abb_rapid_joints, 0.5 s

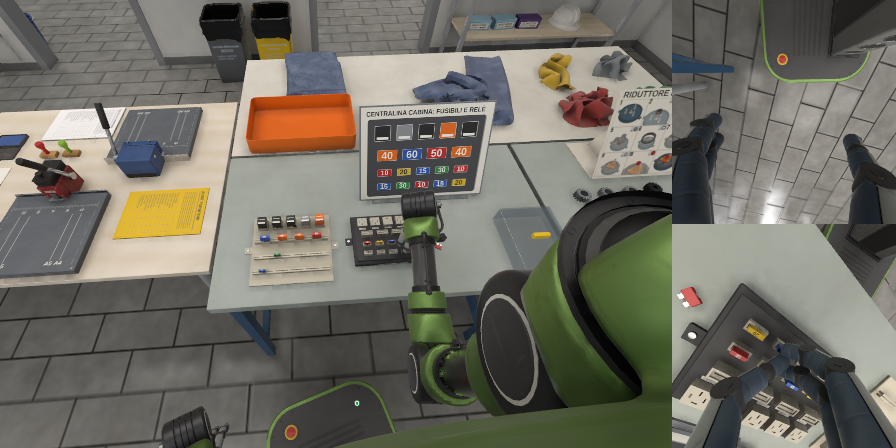R joints 21 0 106 -19 -80 -140, 454 -383 854, -4 15 -99, -48 87 15, 0, tips 0 -3 142, 12 5 146, -12 -1 145. L joints 10 -38 110 -12 -108 -16, 128 254 720, 4 2 -100, -99 11 -4, 126, tips 0 75 145, 12 -74 147, -12 -74 147. Torso joints 662. Base. Head -21 56. Camera 95 -25 1656, 52 -20 -83, -35 -94 0
T_ROB_R: MoveAbsJ [21.0,-0.4,106.1,-18.7,-80.3,-139.9], vmax, fine, tool0;
T_ROB_R: g_MoveTo 0.0;
T_ROB_R: Set_thumb [0.0,-2.7,142.4];
T_ROB_R: Set_index [11.5,5.4,145.5];
T_ROB_R: Set_middle [-11.5,-0.8,144.6];
T_ROB_L: MoveAbsJ [10.1,-38.2,110.5,-11.9,-108.3,-16.0], vmax, fine, tool0;
T_ROB_L: g_MoveTo 126.1;
T_ROB_L: Set_thumb [0.0,75.2,145.4];
T_ROB_L: Set_index [11.5,-74.1,146.5];
T_ROB_L: Set_middle [-11.5,-74.1,146.5];
Set_torso [662.0];
Set_base [0.0,0.0,0.0];
Set_head [-20.7,56.2];

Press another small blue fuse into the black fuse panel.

T_ROB_R: MoveAbsJ [21.0,-0.5,106.4,-18.5,-80.7,-139.9], vmax, fine, tool0;
T_ROB_R: Set_thumb [0.0,-7.7,143.4];
T_ROB_R: Set_index [11.5,7.4,145.5];
T_ROB_R: Set_middle [-11.5,7.1,145.6];
T_ROB_L: MoveAbsJ [10.0,-38.3,110.6,-11.9,-108.5,-16.1], vmax, fine, tool0;
Set_head [-20.7,56.3];
